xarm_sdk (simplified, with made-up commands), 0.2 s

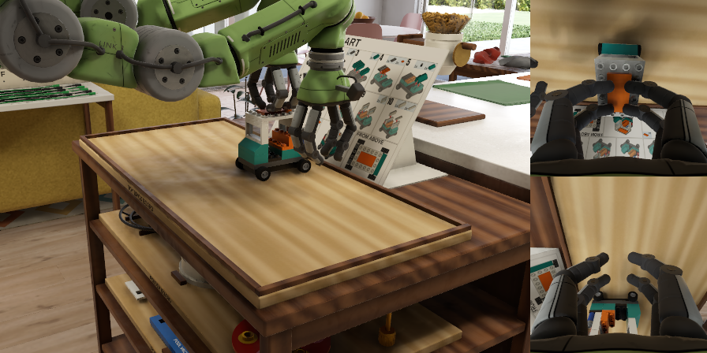R 592 -179 103, 0 0 -100, -100 -4 0, 26, tips 19 -21 147, 18 21 147, -18 20 146, -18 -21 147. L 599 -9 143, 0 0 -100, -1 100 0, 12, tips 18 14 130, 18 -13 130, -18 -14 130, -18 14 130. Base. Camera -14 -950 404, 50 80 -34, 85 -53 1
right.set_servo_cartesian([591.7, -178.6, 103.0, -179.8, 0.0, -87.7])
right.set_gripper_position(175)
right.move_thumb(18.6, -20.9, 146.8)
right.move_index(18.4, 21.1, 146.8)
right.move_middle(-18.4, 20.3, 146.2)
right.move_ring(-18.4, -21.3, 147.0)
left.set_servo_cartesian([599.2, -9.3, 143.3, -179.8, 0.0, -179.2])
left.set_gripper_position(79)
left.move_thumb(18.4, 14.3, 130.1)
left.move_index(18.4, -13.4, 129.8)
left.move_middle(-18.4, -13.6, 129.7)
left.move_ring(-18.4, 13.7, 130.1)
base.move(0.0, 0.0, 0.0)

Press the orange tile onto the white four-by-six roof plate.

right.set_servo_cartesian([592.1, -178.6, 102.6, -179.9, 0.0, -87.7])
right.set_gripper_position(174)
right.move_thumb(18.6, -20.2, 146.7)
right.move_index(18.4, 20.9, 146.8)
right.move_middle(-18.4, 20.4, 146.2)
right.move_ring(-18.4, -21.2, 147.0)
left.set_servo_cartesian([599.1, -9.4, 139.7, -179.8, 0.0, -179.2])
left.set_gripper_position(82)
left.move_thumb(18.4, 14.6, 129.9)
left.move_index(18.4, -13.8, 130.1)
left.move_middle(-18.4, -14.0, 130.0)
left.move_ring(-18.4, 13.9, 130.5)
base.move(-0.1, 0.1, 0.0)
